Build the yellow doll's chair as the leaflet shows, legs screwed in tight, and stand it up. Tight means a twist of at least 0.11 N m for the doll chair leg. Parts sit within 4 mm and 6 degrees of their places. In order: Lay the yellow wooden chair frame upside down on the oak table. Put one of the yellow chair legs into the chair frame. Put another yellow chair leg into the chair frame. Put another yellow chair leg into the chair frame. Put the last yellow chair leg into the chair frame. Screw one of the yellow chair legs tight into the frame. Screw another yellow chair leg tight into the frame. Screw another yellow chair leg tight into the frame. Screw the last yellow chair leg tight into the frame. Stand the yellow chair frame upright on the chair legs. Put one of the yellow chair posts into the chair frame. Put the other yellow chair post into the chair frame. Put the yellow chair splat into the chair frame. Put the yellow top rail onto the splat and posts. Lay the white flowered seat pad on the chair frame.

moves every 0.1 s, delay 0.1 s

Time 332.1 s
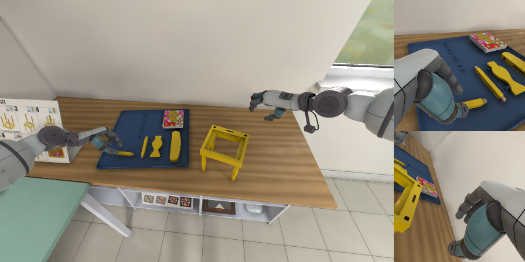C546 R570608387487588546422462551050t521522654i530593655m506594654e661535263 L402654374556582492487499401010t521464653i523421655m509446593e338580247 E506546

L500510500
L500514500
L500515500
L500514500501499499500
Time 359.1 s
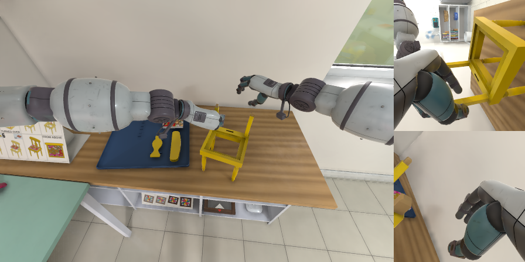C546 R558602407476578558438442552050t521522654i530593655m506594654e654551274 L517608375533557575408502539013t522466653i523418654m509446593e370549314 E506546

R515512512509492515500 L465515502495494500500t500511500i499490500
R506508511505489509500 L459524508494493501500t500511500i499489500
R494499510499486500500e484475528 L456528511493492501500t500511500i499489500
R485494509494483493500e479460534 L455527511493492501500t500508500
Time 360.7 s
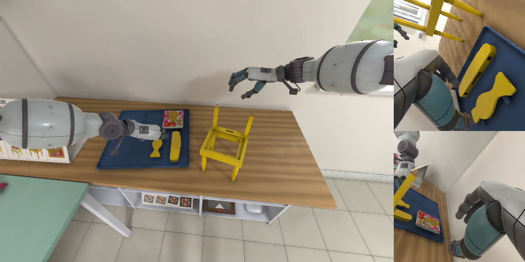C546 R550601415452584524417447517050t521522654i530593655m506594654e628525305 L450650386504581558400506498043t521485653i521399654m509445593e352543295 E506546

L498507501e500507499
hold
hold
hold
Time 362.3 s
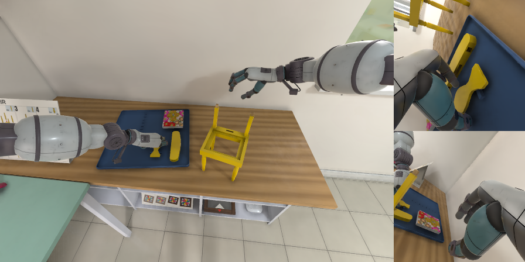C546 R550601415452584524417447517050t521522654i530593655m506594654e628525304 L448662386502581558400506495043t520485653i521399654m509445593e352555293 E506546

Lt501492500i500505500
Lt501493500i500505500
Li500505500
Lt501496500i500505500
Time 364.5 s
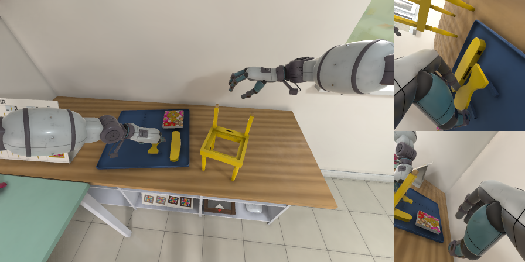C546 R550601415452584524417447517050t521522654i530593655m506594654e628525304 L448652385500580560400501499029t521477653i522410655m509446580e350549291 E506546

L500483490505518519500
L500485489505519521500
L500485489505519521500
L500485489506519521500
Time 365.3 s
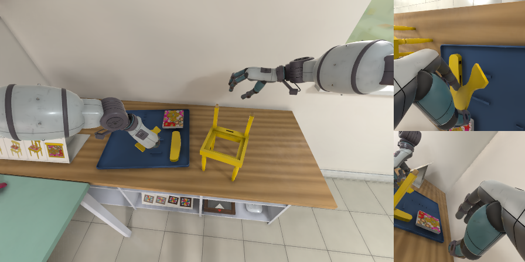C546 R550600415452584524417447517050t521522654i530593655m506594654e628525304 L447637377494567574427446543030t521477653i522410655m509445579e351536294 E506546

L499485490505518521500
L498485489505518522500
L499485489506519522500
L499485489506519521500e507492507
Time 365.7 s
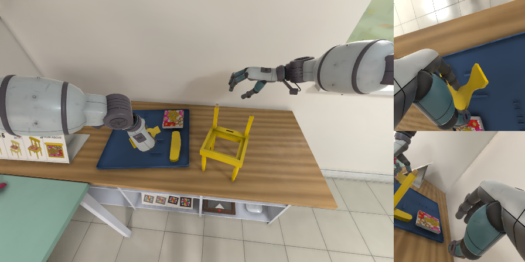C546 R550600415452584524417447517050t521522654i530593655m506594654e628524304 L447631372496559581460425553030t521477653i522410655m509445579e353530297 E506546

L499485489506518521500e506498506
L501486489505518522500t501482497m500499500e510494511
L507486490505518522500
L521486492505518522500
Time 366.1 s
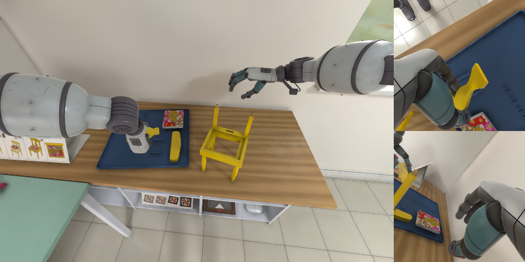C546 R550600415452584524417447517050t521522654i530593655m506594654e628525304 L447625368503552586499414552030t521477653i522410655m509445579e356528299 E506546

L534487493505518522500e537497537
L545489493504518523500e551498546
L550490493503517523500
L553489494503517523500
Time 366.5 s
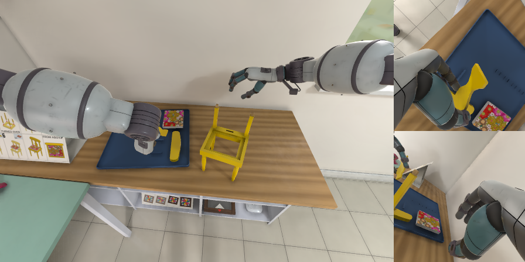C546 R550601415452584524417447517050t521522654i530593655m506594654e628525304 L459619365511548587539418541030t520477653i522410655m509444579e370525313 E506546

L553489494503517523500
L553489494504517523500
L552488494504517522500e580481530
L552488493503517522500
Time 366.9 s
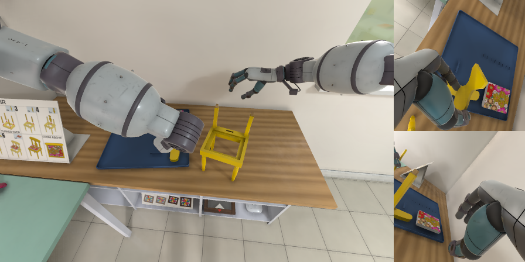C546 R550601415452584524417447517050t521522654i530593655m506594654e628525304 L481615362517549585572435523030t520477653i522410655m509444579e400518331 E506546

L552488493503517522500
L551489494503517522500
L551488494503517522500
L551488494503518523500
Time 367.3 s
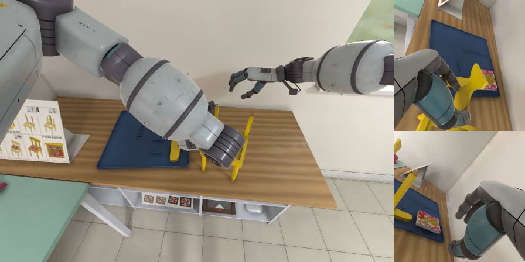C546 R550601415452584524417447517050t521522654i530593655m506594654e628525304 L503610359523552582592461499030t520477653i522410655m509444579e432511339 E506546

L550489495503517522500
L546492501503515518500
L539497508503512514500
L528503520502507509500
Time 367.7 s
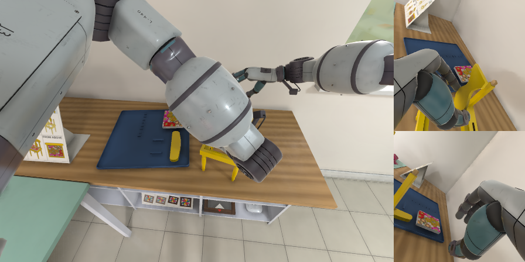C546 R550601415452584524417447517050t521522654i530593655m506594654e628525305 L524606358526557578596491475030t520477653i522410655m509444579e459504337 E506546

L520509529
L514512531500501500500
L510512527
L506509519
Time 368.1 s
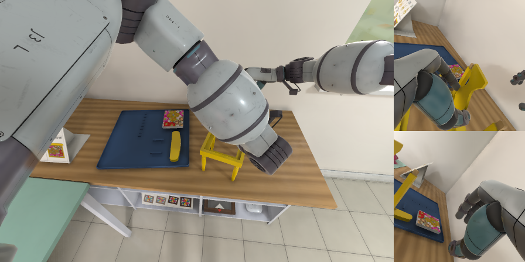C546 R550601415452584524417447517050t521522654i530593655m506594654e628525304 L534609368526558578595500469030t520477653i522410655m509444579e469506336 E506546

L503507510
L501503504
L500501501
hold
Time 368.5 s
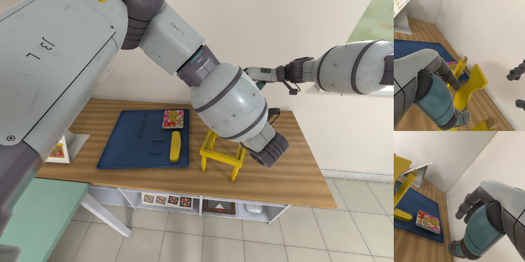C546 R550601415452584524417447517050t521522654i530593655m506594654e628525304 L536612374526557578595500468030t520477653i522410655m509444579e469508337 E506546

hold
L500502500499499500500
L500503499498499500500
L500503499498499500500
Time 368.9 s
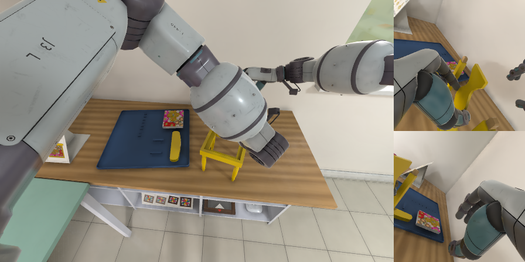C546 R550601415452584524417447517050t521522654i530593655m506594654e628525304 L536612374526558577595499469030t520477653i522410655m509444579e469508337 E506546

hold
L500501500
L500502500
L500503500
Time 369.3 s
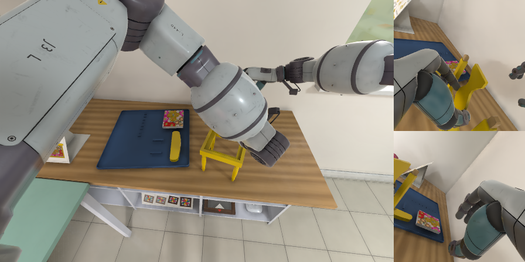C546 R550601415452584524417447517050t521522654i530593655m506594654e628525304 L536613374525559577595499469030t520477653i522410655m509444579e469509337 E506546

hold
L500502500e497505502
L500503500e495508503
Le495508503
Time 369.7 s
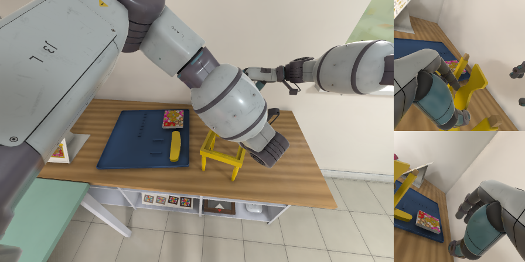C546 R550600415452584524417447517050t521522654i530593655m506594654e628525304 L536613374525559577595499469030t520477653i522410655m509444579e469510338 E506546

hold
hold
hold
L500501500
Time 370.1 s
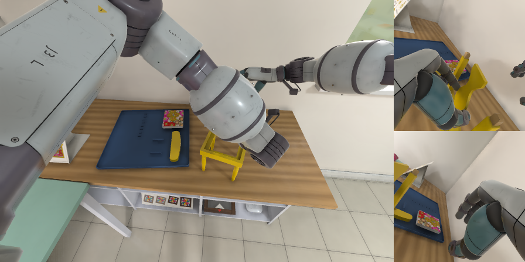C546 R550600415452584524417447517050t521522654i530593655m506594654e628524304 L536614373525559576595499469030t520477653i522410655m509444579e468512338 E506546

L500503500500500501500
L500504501
L500504501
L500504500
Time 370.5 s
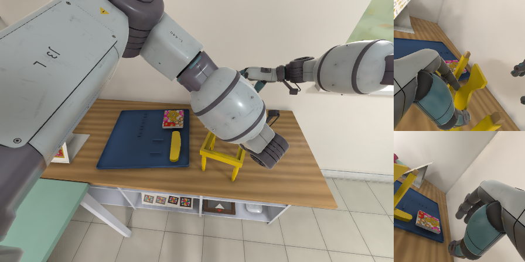C546 R550600415452584524417447517050t521522654i530593655m506594654e628524304 L536615374525559577595500469030t520477653i522410655m509444579e468512338 E506546

L500503499
L500502500
L500501500
hold
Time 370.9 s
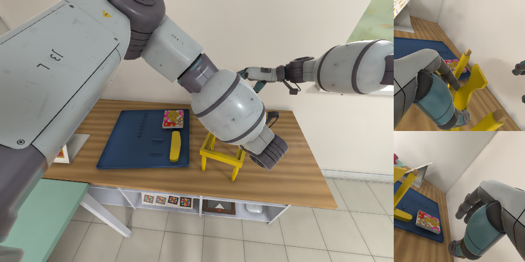C546 R550600415452584524417447517050t521522654i530593655m506594654e628524304 L536616374525559577595499469030t520477653i522410655m509444579e469513338 E506546

Lt500482497
hold
hold
hold
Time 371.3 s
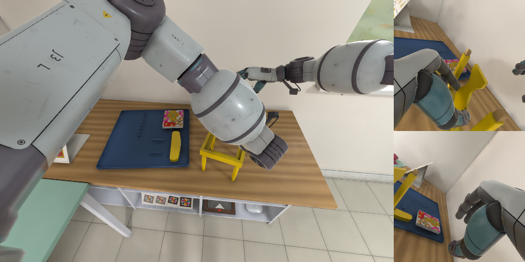C546 R550600415452584524417447517050t521522654i530593655m506594654e628524304 L536616374525559577595500469030t520477653i522410655m509444579e469513338 E506546

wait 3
Lt501487498i502513497
Lt500495499i500505499
Lt500501500i500499500
hold
Li500499500
Lt500501500
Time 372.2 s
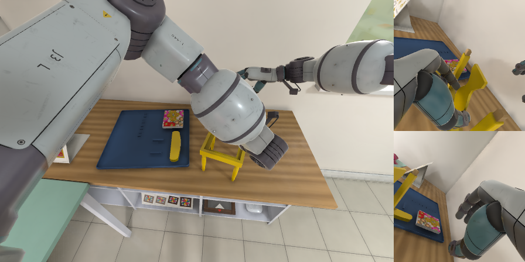C546 R550600415452584524417447517050t521522654i530593655m506594654e628524304 L536616374525559577595499469033t520479653i522408655m509444579e469513338 E506546

Lt500503500i500497500
Lt500505500i500496500
Lt500503500m500500501
Lt501500500i500497500m500501506
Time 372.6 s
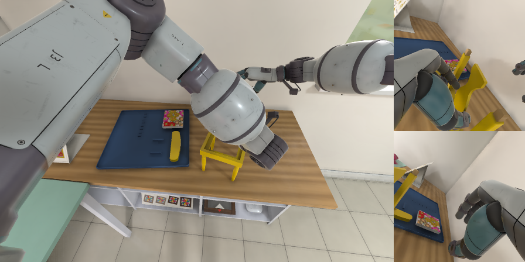C546 R550600415452584524417447517050t521522654i530593655m506594654e628524304 L536616374525559577595500469037t520482653i522405655m509444579e469513338 E506546

Lm500500507
Lm500500507
Lt501499500m500500507
Lm500501506
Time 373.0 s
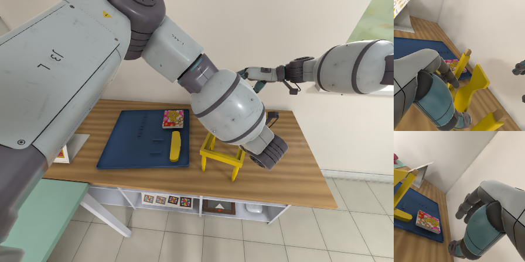C546 R550600415452584524417447517050t521522654i530593655m506594654e628524304 L536616374525559577595500469038t521482653i522403655m509444586e469513338 E506546

Lm500501505
hold
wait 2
L500500501
Lt501498500i500501500
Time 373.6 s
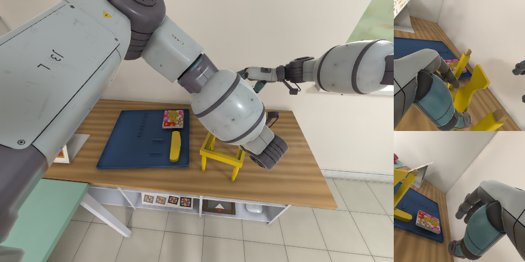C546 R550600415452584524417447517050t521522654i530593655m506594654e628524304 L536616374525559577595500469037t521482653i522403655m509446592e469513338 E506546

Lt500495500i500505500
hold
Lt500496500i500505500
Lt500502500i500505500
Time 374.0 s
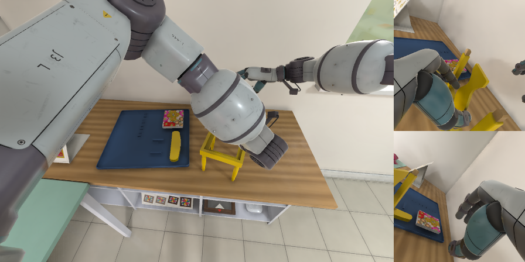C546 R550600415452584524417447517050t521522654i530593655m506594654e628524304 L536616374525559577595500469032t521478653i522406655m509446592e469513338 E506546

Lt500499500i500502500
Lt501491499i501508499m500500498
Lt501483498i502513498m500501496
Lt501482497i502516497
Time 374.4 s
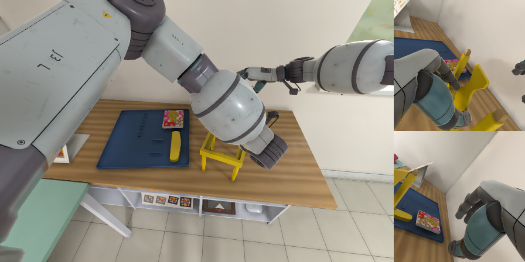C546 R550600415452584524417447517050t521522654i530593655m506594654e628524304 L536616374525559577595500469031t521478653i522409655m509446592e469513338 E506546

Lt501481497i502518497m500500496
Lm500500496
Lm500500496
Lm500500496
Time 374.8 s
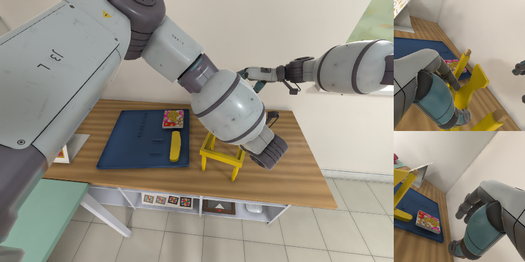C546 R550600415452584524417447517050t521522654i530593655m506594654e628524304 L536616374525559577595500470028t522476653i522410655m509446587e469513338 E506546

hold
Lm500500496
L500501500
L500501499
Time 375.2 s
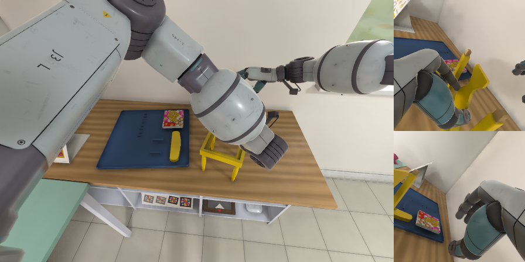C546 R550600415452584524417447517050t521522654i530593655m506594654e628524304 L536616374525559577595500470028t522476653i522410655m509446582e469513338 E506546

Lm500499498
hold
L500500500t500486498i502513498
Lt500495499i501504499m500500501
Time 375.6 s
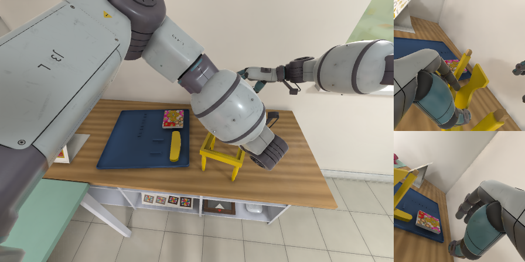C546 R550600415452584524417447517050t521522654i530593655m506594654e628525304 L536616373525559577595500470028t522476653i522410655m509445579e469514338 E506546

Lt500506501i499494501m500501501
hold
Lt500508501i499493501
Lt500505500i499494500m500500504
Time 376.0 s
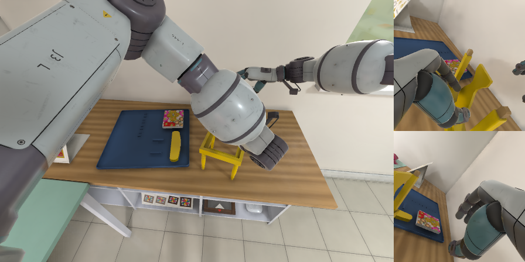C546 R550600415452584524417447517050t521522654i530593655m506594654e628524304 L536616373525559577595500469026t522474653i522411655m509446580e469513338 E506546

Lt500506500i500493500m500500508
Lt500504500
Lm500500508
hold
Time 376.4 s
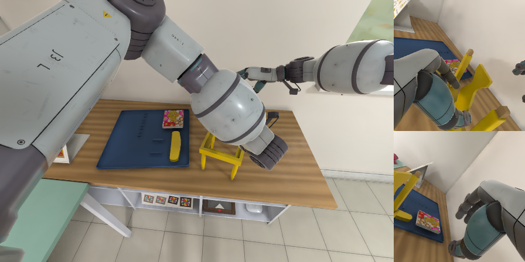C546 R550600415452584524417447517050t521522654i530593655m506594654e628524304 L536616373525559577595500469035t522481653i522404655m509446587e469513338 E506546

hold
Lm500499502
hold
hold
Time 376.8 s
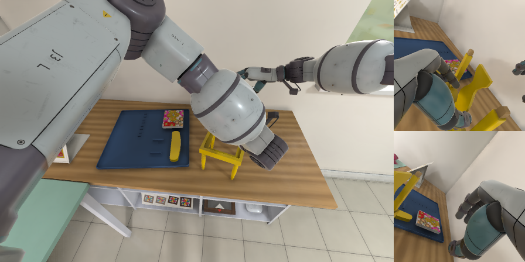C546 R550600415452584524417447517050t521522654i530593655m506594654e628524304 L536616373525559577595500469037t522481653i522403655m509446592e469513338 E506546

hold
L501500502
L502500504
L502501506
L502501505
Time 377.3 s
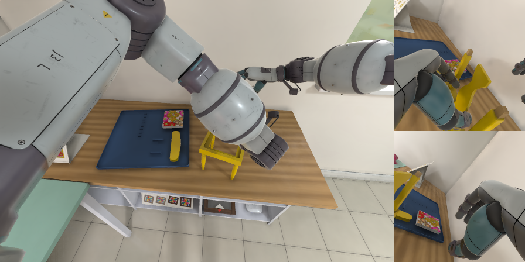C546 R550600415452584524417447517050t521522654i530593655m506594654e628524304 L536616374525559577595500469037t522482653i522403655m509445593e469513338 E506546

L501500503
hold
Lt500498500i500503500
Lt500495500i500506500
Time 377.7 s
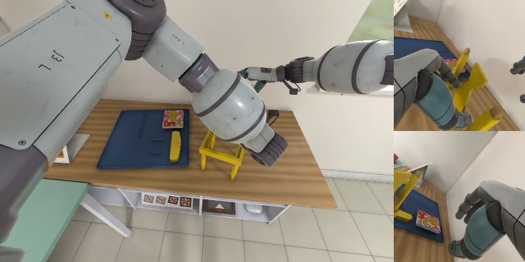C546 R550600415452584524417447517050t521522654i530593655m506594654e628524304 L537616376525559577595500469037t522482653i522403655m509445593e469514338 E506546

hold
Lt500495500i500502500
Lt499500500i500503500
Lt500494499i501510498m500500498
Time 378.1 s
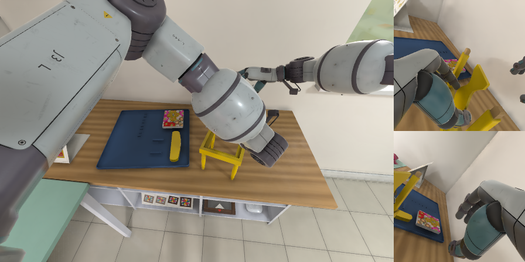C546 R550600415452584524417447517050t521522654i530593655m506594654e628524304 L537616376525559577595500469031t522478654i522407655m509445593e469514338 E506546

Lt501487498i502516497m500501496
Lt501482497i503520496
Lm500500496
Lt501482496m500500496
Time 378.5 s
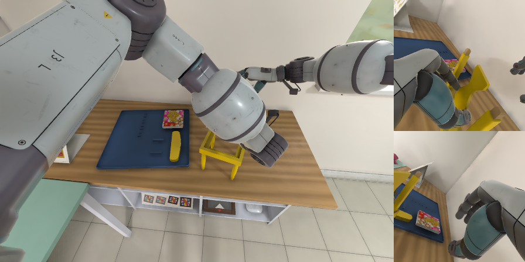C546 R550600415452584524417447517050t521522654i530593655m506594654e628524304 L537616376525559577595500469029t522477653i522409655m509446590e469514338 E506546

Lm500500496
Lt501482497m500500496
hold
Li502519496m500500496
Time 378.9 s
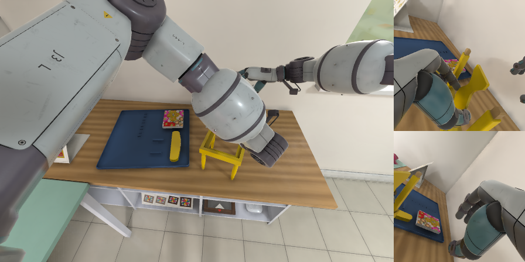C546 R550600415452584524417447517050t521522654i530593655m506594654e628524304 L537616376525559577595500469029t522477653i522409655m509446585e469514338 E506546

hold
L500500499m500500497
Lm500499498
L500500498
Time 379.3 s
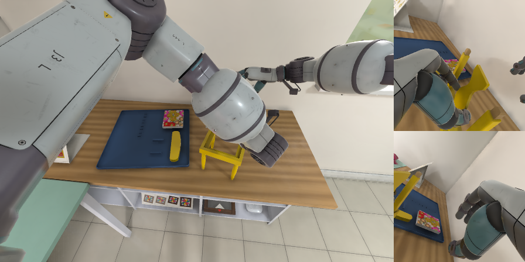C546 R550600415452584524417447517050t521522654i530593655m506594654e628524304 L537616375525559577595500469029t522477653i522409655m509446581e469514338 E506546

hold
Lt501487498i502514498m500499499
Lt500499500i500499500m500500499
Lt500505500i499495500m500501500
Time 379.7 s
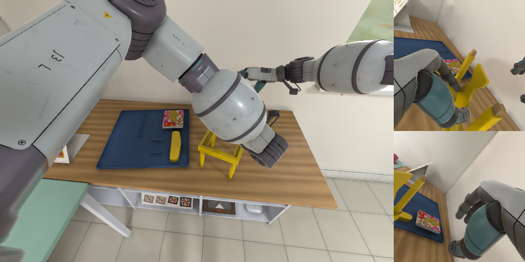C546 R550600415452584524417447517050t521522654i530593655m506594654e628524304 L537616375525559577595500469022t522472653i523414654m509445579e469514338 E506546

Li499494500m500501501
Lt499505500
Lt500505500i500494500m500500505
Lt500505500i500494500m500500507
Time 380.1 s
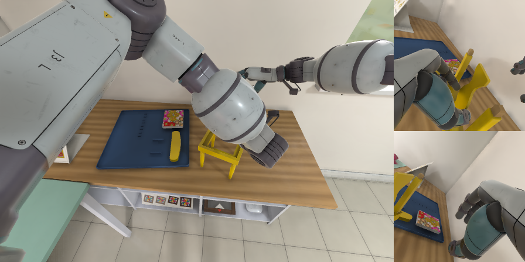C546 R550600415452584524417447517050t521522654i530593655m506594654e628524304 L537616375525559577595500469029t522477653i522409654m509445580e469514338 E506546

Lm500501509
Lm500500507
Lm499500506
hold
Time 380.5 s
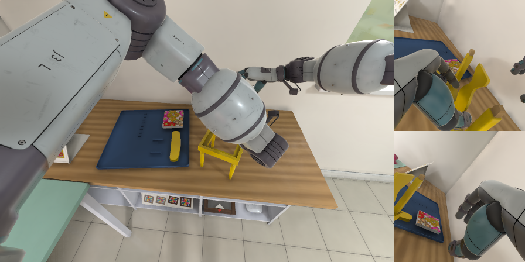C546 R550600415452584524417447517050t521522654i530593655m506594654e628524304 L537616375525559577595500469036t522481653i522403654m509446589e469514338 E506546

hold
hold
L500500502
L501500503
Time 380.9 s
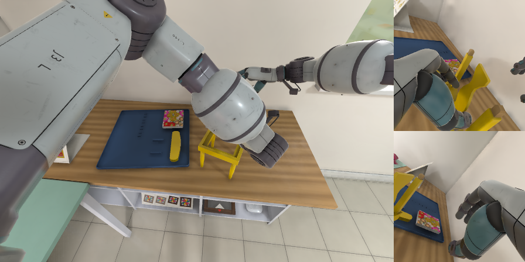C546 R550600415452584524417447517050t521522654i530593655m506594654e628524304 L537616375525559577595500469037t522482653i522403654m508446592e469514338 E506546

L502500504
L502501503
hold
L500500500
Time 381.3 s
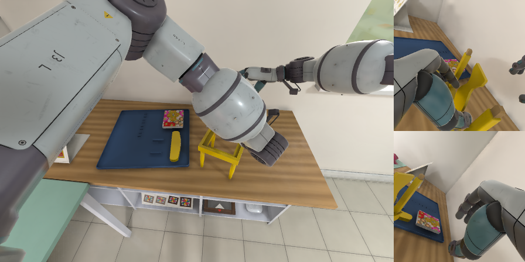C546 R550600415452584524417447517050t521522654i530593655m506594654e628524304 L537616376525559577595500469037t522482653i522403654m508446592e469514338 E506546

Lt500498500i500501500
Lt500495500i500504500
hold
Lt500496500i500504500
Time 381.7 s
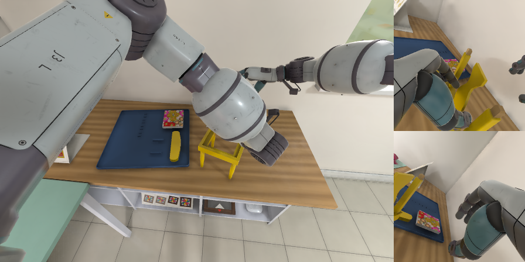C546 R550600415452584524417447517050t521522654i530593655m506594654e628524304 L537616376525559577595500469035t522480653i522404654m508446592e469514338 E506546

Lt500497500i500499500
Lt499497500
Lt500497500
Lt500497500
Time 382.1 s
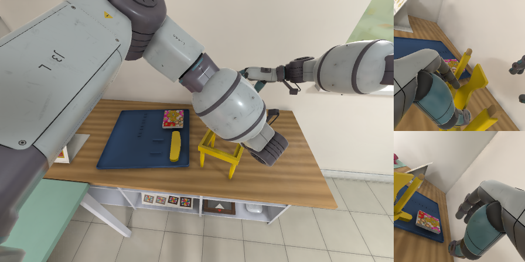C546 R550600415452584524417447517050t521522654i530593655m506594654e628524304 L537616376525559577595500469030t522476653i522405654m508446592e469514338 E506546

Lt500499500i500503500
Lt500492499i500509499m501500498
Lt501486497i502516498m501500496
Lt501484497i502516498
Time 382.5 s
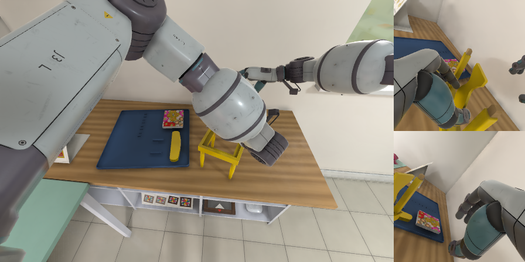C546 R550600415452584524417447517050t521522654i530593655m506594654e628524304 L537616376525559577595500469028t522474653i522406654m508446592e469514338 E506546

Lt501484497i502516498m500500496
Lt500486498i502513498m500500496
Lt500486497i502516497m500500496
Lt500485497i502517497m500500496
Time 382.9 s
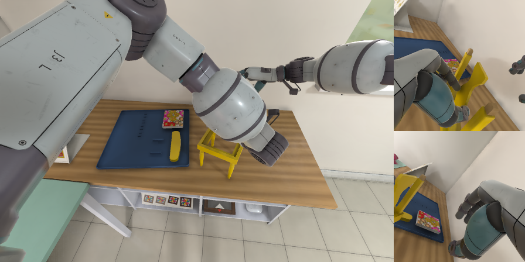C546 R550600415452584524417447517050t521522654i530593655m506594654e628524304 L537616376525559577595500469020t522469652i522411654m509446587e469514338 E506546

Lm500500496
L500501501
Lm500499497
hold
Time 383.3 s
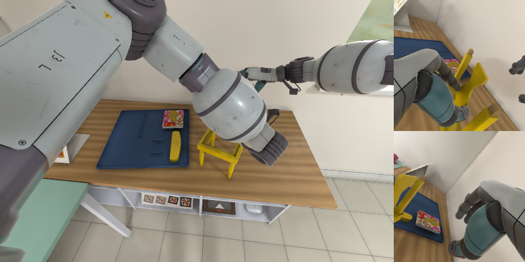C546 R550600415452584524417447517050t521522654i530593655m506594654e628524304 L537616376525559577595500469020t522469653i522412655m509446582e469514338 E506546

hold
Lt501484497m500499498
hold
hold
